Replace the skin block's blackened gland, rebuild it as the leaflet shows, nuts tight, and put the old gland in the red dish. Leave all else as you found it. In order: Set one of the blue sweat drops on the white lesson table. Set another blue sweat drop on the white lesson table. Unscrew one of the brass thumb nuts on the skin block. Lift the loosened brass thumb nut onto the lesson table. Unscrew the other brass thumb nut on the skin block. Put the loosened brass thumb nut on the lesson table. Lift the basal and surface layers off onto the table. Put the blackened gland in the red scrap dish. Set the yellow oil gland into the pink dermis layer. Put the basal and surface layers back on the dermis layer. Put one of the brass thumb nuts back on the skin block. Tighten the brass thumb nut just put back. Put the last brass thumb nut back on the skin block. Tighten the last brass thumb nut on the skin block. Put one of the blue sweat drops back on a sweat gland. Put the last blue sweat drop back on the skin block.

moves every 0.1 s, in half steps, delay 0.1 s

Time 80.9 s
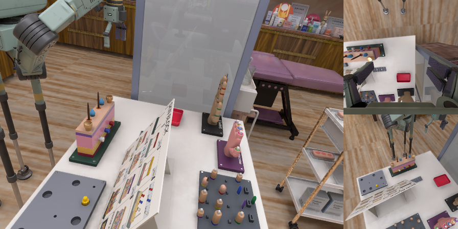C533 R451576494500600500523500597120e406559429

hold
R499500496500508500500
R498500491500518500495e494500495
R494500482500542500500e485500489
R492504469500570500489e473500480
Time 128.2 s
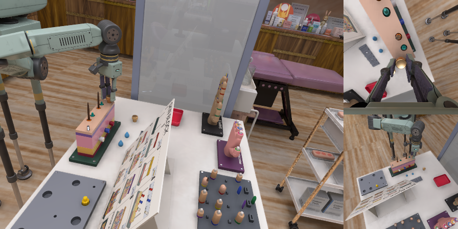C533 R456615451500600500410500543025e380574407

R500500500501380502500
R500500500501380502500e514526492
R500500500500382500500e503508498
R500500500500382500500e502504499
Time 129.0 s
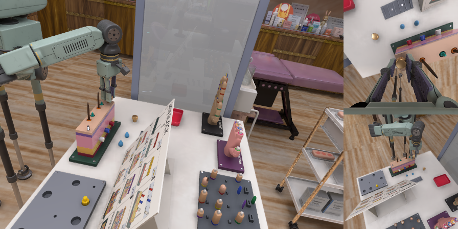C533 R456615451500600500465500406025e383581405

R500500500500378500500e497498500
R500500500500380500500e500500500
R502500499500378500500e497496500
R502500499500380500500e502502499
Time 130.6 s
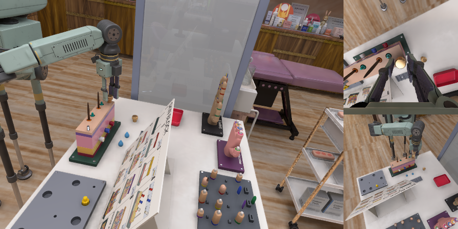C533 R456615451500600500563500578033e382577406

R500500500500616500500e481466511
R500500500500620500500e490482507
R500500500502620499500e494494502
R500500500502618499500e500504497
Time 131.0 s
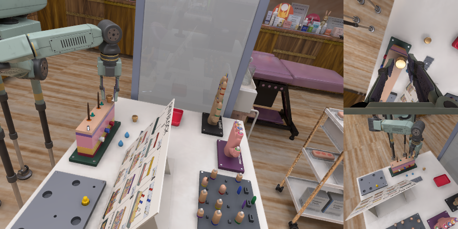C533 R456615451500600500600500505033e379572408

R500500500500620500500e502504499
R500500500500618500500e498498501
R500500500500618500500e500500500
R500498500500618500500e503504498
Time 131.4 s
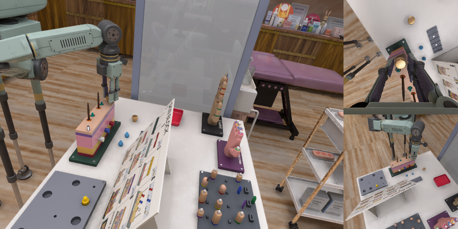C533 R456615451500600500567500426033e379573408

R500500500500622500500e500500500
R500500500500618500500e498498501
R500500500500618500500e502504499
R500500500500620500500e500500500
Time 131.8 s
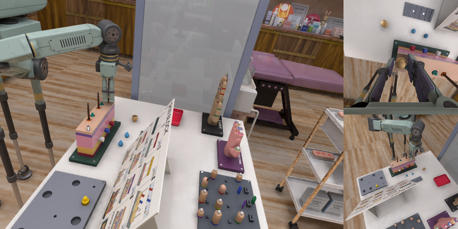C533 R456615451500600500485500401033e379573407

R500500500500620500500e498496501
R500500500500618500500e502502499
R500500500500618500500e502504499
R500500500500620500500e498498501
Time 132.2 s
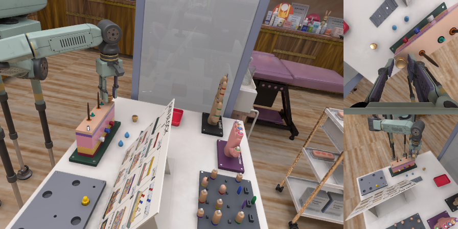C533 R456615451500600500414500449033e379573407

R500500500500618500500e500500500
R500500500500620500500e493484508
R500500500500622500500e493482508
R500500500500610500489e492480509
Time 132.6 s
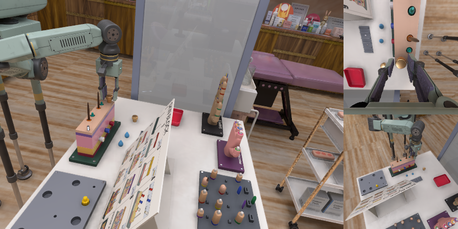C533 R456615451500600500406500535033e378571409

R500500500500568500500
R500500500500526500500
hold
hold
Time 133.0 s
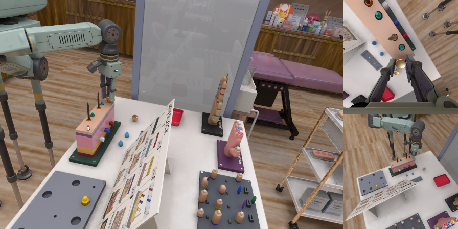C533 R456615451500600500429500570026e377568410

R500500500500500500500
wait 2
R500500500500468500500
R500500500500432500500e517538483
R500500500500404500500
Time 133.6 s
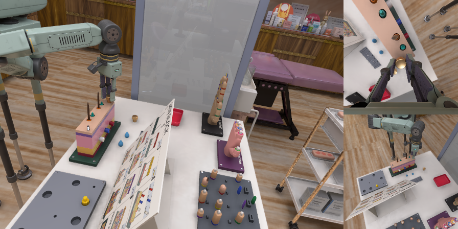C533 R456615451500600500414500551025e378572408

R500500500500388500500
R500500500501382502500
R500500500501380502500e517528493
R500500500500378500500e502504499
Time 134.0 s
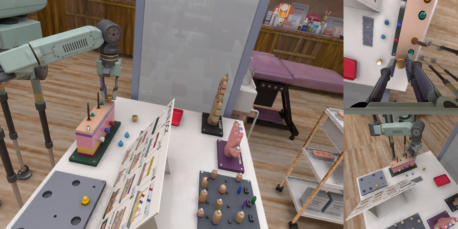C533 R456615451500600500405500469025e383581405

R500500500500378500500e502504499
R500500500500378500500e503502500
R500500500500378500500e498496501
R500500500500380500500e498496501
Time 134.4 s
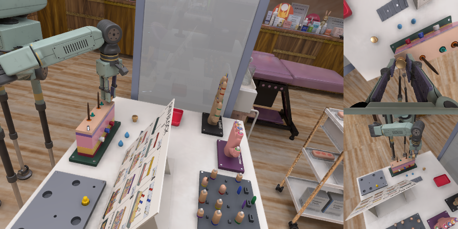C533 R456615451500600500464500407025e383581405

R500500500500378500500e498498501
R500500500500378500500e500502500
R500500500500380500500e503506498
R502500499500380500500e500498500
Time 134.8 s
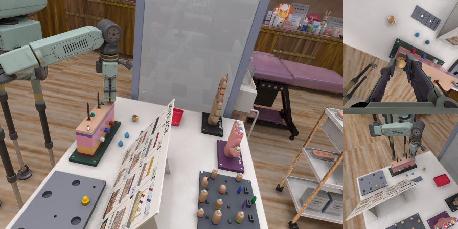C533 R456615451500600500550500414025e383581405

R502500499500378500500e496494501
R502500499500380500500e502504499
R502500499500382500500e500500500
R500500500500378500500e498498501
